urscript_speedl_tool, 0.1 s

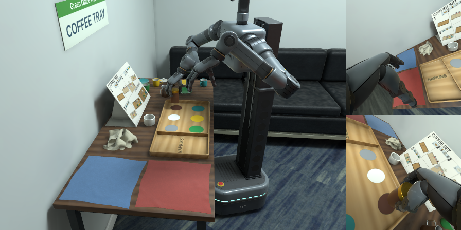R -2 755 1635, 0 100 0, -88 0 -47, 48, tips 17 14 124, 26 76 125, 6 80 124, -14 42 56. L 116 487 1133, 0 100 0, 98 0 20, 96, tips 17 13 122, 29 -106 123, 6 -107 125, -18 -107 121. Base. Camera 868, -1 49 87, 100 2 0

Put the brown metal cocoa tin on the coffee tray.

speedl(in_tool([0.033, -0.014, 0.106, 0.00, 0.00, 0.00]), a=5) # right
rq_move(167) # right
set_thumb([0.000, 0.000, 0.000]) # right
set_index([0.000, 0.000, 0.000]) # right
set_middle([0.000, 0.000, 0.000]) # right
set_ring([0.000, 0.000, 0.000]) # right
speedl(in_tool([0.000, 0.000, 0.000, 0.00, 0.00, 0.00]), a=5) # left
rq_move(0) # left
set_thumb([0.000, 0.000, 0.000]) # left
set_index([0.000, 0.000, 0.000]) # left
set_middle([0.000, 0.000, 0.000]) # left
set_ring([0.000, 0.000, 0.000]) # left
set_base([0.000, 0.000, 0.00])
